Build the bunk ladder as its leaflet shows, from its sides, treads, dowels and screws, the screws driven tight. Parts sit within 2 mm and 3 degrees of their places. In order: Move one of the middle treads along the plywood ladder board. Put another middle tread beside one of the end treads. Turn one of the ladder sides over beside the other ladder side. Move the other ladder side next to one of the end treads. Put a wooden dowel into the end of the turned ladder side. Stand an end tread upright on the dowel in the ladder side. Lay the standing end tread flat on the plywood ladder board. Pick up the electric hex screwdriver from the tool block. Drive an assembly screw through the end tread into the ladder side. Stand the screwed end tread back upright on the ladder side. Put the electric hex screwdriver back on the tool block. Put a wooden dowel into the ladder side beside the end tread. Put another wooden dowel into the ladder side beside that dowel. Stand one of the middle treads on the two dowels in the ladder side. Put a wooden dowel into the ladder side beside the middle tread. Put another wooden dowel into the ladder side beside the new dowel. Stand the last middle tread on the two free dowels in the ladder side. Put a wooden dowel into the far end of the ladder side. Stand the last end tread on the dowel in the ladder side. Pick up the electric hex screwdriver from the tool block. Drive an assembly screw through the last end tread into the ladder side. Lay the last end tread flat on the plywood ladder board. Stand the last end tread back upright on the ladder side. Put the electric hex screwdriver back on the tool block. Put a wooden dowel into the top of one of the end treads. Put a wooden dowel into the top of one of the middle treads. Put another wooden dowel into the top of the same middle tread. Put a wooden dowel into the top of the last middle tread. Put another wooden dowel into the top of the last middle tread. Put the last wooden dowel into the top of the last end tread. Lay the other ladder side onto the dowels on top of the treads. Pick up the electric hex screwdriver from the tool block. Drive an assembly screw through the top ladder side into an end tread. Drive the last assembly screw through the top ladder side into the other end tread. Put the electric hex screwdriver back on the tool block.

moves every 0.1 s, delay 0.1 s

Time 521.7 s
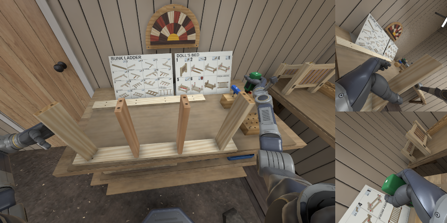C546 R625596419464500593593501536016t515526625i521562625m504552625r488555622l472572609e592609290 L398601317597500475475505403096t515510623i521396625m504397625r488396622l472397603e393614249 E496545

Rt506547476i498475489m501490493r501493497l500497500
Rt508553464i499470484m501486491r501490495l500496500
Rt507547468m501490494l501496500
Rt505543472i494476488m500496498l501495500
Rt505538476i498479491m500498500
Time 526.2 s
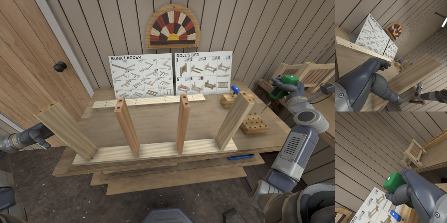C546 R627577368457498590590494543000t516534624i521548615m505538612r490544614l473558607e585629265 L398600318597500475475505403096t515510623i521396625m504397625r488396622l472397603e393614249 E496545

R501501467501497499500
R501500479
R500500490
R500500496
hold
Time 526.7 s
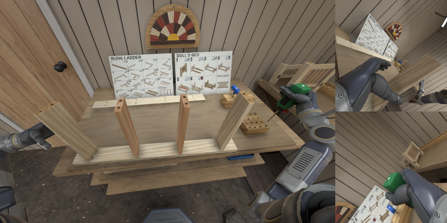C546 R627578360455498589589493544000t516534624i521548615m505538612r490544614l473558607e582631261 L398600318597500475475505403096t515510623i521396625m504397625r488396622l472397603e393614249 E496545

hold
R501506499499500497500
R501513499498500495500
R500513499
R500508499
R500504499
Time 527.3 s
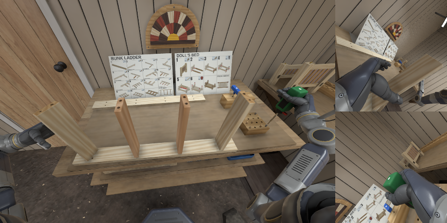C546 R627583360455501589589490545000t516534624i521548615m505538612r490544614l473558607e580632259 L398600318597500475475505403096t515510623i521396625m504397625r488396622l472397603e393614249 E496545

R500502499
R500502498
R500502498
R501501499
R500502499
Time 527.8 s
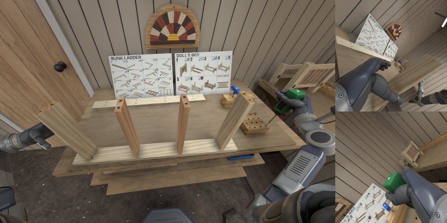C546 R627585360455501589589490545000t517534624i521548615m505538612r490544614l473558607e580633259 L398600318597500475475505403096t515510623i521396625m504397625r488396622l472397603e393614249 E496545

R500502499
R500502499
hold
hold
hold
